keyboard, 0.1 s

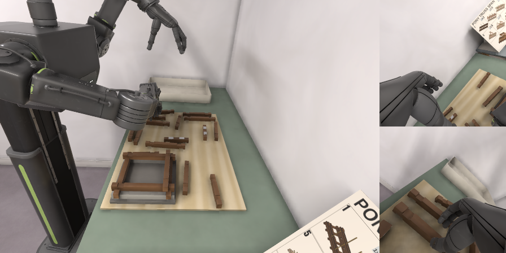R -150 504 897, 0 100 0, 4 0 100, 27, tips 13 19 105, 18 59 105, 4 59 106, -11 59 102, -24 61 91. L -63 128 652, 0 100 0, -99 0 13, 81, tips 13 10 103, 18 -89 104, 3 -90 105, -11 -90 102, -24 -88 86. Base. Camera 556, 4 52 85, 100 -8 0

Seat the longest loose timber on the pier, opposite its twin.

R> a1 f9 j1 x5 thumb 0 5 -1 index 0 -2 0 middle 0 -4 -1 ring 0 -3 0 little 1 -3 0
